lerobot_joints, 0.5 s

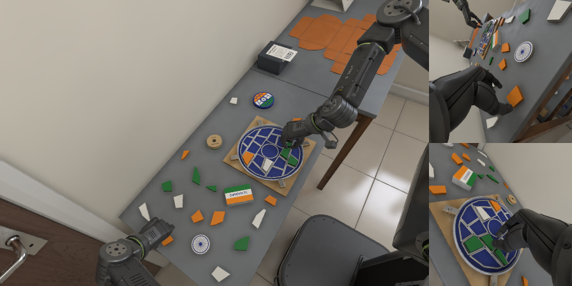R joints 91 48 -122 135 27 -60 86, 401 -106 67, 0 -1 -100, 92 39 0, 2, tips 13 29 105, 13 50 106, 6 37 62, -8 34 55, -18 33 50. L joints 72 51 -90 52 132 -70 -121, 573 348 42, 28 -7 -96, 21 98 -1, 26, tips 13 -13 105, 12 -66 106, 6 -37 62, -8 -34 55, -18 -32 50. Torso joints 674. Base. Camera 301 350 757, 39 -40 -83, -81 -58 -9
{"right_j1.pos": 90.9, "right_j2.pos": 48.1, "right_j3.pos": -121.6, "right_j4.pos": 135.2, "right_j5.pos": 27.1, "right_j6.pos": -60.1, "right_j7.pos": 86.4, "right_grip.pos": 2, "right_thumb_x.pos": 12.8, "right_thumb_y.pos": 28.7, "right_thumb_z.pos": 104.8, "right_index_x.pos": 13.4, "right_index_y.pos": 49.6, "right_index_z.pos": 105.6, "right_middle_x.pos": 5.6, "right_middle_y.pos": 36.8, "right_middle_z.pos": 62.4, "right_ring_x.pos": -7.9, "right_ring_y.pos": 34.0, "right_ring_z.pos": 55.2, "right_little_x.pos": -17.7, "right_little_y.pos": 33.0, "right_little_z.pos": 49.8, "left_j1.pos": 71.7, "left_j2.pos": 50.9, "left_j3.pos": -89.6, "left_j4.pos": 52.4, "left_j5.pos": 132.1, "left_j6.pos": -69.5, "left_j7.pos": -120.8, "left_grip.pos": 32, "left_thumb_x.pos": 12.7, "left_thumb_y.pos": -13.0, "left_thumb_z.pos": 105.0, "left_index_x.pos": 12.3, "left_index_y.pos": -65.8, "left_index_z.pos": 105.5, "left_middle_x.pos": 5.6, "left_middle_y.pos": -37.0, "left_middle_z.pos": 62.4, "left_ring_x.pos": -8.1, "left_ring_y.pos": -34.3, "left_ring_z.pos": 55.0, "left_little_x.pos": -18.2, "left_little_y.pos": -32.5, "left_little_z.pos": 49.6, "t1.pos": 674.4, "forward.pos": 0.0, "left.pos": 0.0, "turn_left.pos": 0.0}

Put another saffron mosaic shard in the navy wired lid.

{"right_j1.pos": 92.5, "right_j2.pos": 51.1, "right_j3.pos": -125.6, "right_j4.pos": 127.2, "right_j5.pos": 29.7, "right_j6.pos": -41.8, "right_j7.pos": 70.0, "right_grip.pos": 0, "right_thumb_x.pos": 12.9, "right_thumb_y.pos": 32.6, "right_thumb_z.pos": 103.8, "right_index_x.pos": 13.6, "right_index_y.pos": 45.7, "right_index_z.pos": 104.6, "right_middle_x.pos": 5.5, "right_middle_y.pos": 36.9, "right_middle_z.pos": 61.1, "right_ring_x.pos": -8.9, "right_ring_y.pos": 34.0, "right_ring_z.pos": 54.7, "right_little_x.pos": -17.4, "right_little_y.pos": 33.0, "right_little_z.pos": 49.2, "left_j1.pos": 71.4, "left_j2.pos": 50.7, "left_j3.pos": -89.5, "left_j4.pos": 52.1, "left_j5.pos": 132.2, "left_j6.pos": -69.4, "left_j7.pos": -121.1, "left_grip.pos": 33, "left_thumb_x.pos": 12.6, "left_thumb_y.pos": -12.8, "left_thumb_z.pos": 105.0, "left_index_x.pos": 12.3, "left_index_y.pos": -66.3, "left_index_z.pos": 105.5, "left_middle_x.pos": 5.6, "left_middle_y.pos": -37.0, "left_middle_z.pos": 62.6, "left_ring_x.pos": -8.1, "left_ring_y.pos": -34.4, "left_ring_z.pos": 54.5, "left_little_x.pos": -17.2, "left_little_y.pos": -32.5, "left_little_z.pos": 48.8, "t1.pos": 676.9, "forward.pos": -0.1, "left.pos": 0.0, "turn_left.pos": 0.0}
